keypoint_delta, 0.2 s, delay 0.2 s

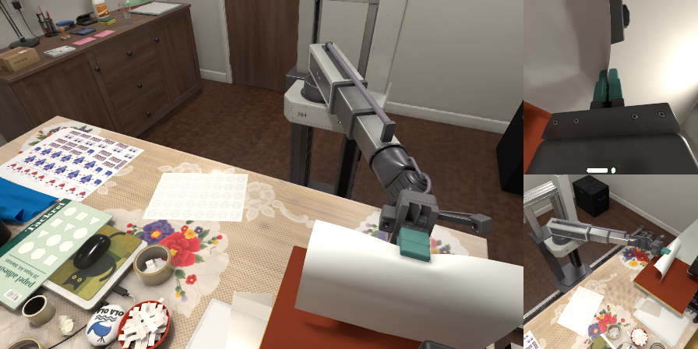R 206 391 264, -34 -22 -91, 8 -98 21, 2. Base. Camera 701, -2 66 75, 100 3 0

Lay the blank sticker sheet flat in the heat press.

R462503451504503499502512496
